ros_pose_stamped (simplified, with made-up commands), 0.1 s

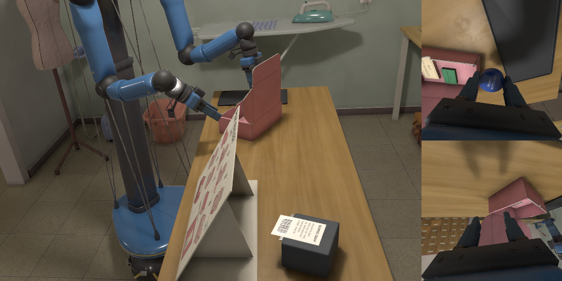R 532 -83 133, 49 55 -67, -79 61 -7, 52. L 476 268 114, 19 2 -98, 1 100 2, 52. Base. Camera 1409 -1092 749, -59 65 -48, 77 63 -10
right_pose: {position: {x: 0.5317, y: -0.0830, z: 0.1326}, orientation: {x: -0.416, y: 0.815, z: 0.146, w: 0.376}}
right_gripper: {position: 0.0518}
left_pose: {position: {x: 0.4760, y: 0.2683, z: 0.1140}, orientation: {x: 0.005, y: 0.995, z: 0.011, w: 0.094}}
left_gripper: {position: 0.0517}
base: {forward: 0.0000, left: 0.0000, turn_left: 0.000}

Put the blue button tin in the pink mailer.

right_pose: {position: {x: 0.5315, y: -0.0830, z: 0.1327}, orientation: {x: -0.416, y: 0.815, z: 0.147, w: 0.376}}
left_pose: {position: {x: 0.4904, y: 0.2148, z: 0.1096}, orientation: {x: -0.019, y: 0.997, z: 0.005, w: 0.079}}
left_gripper: {position: 0.0499}
base: {forward: 0.0000, left: -0.0001, turn_left: 0.000}
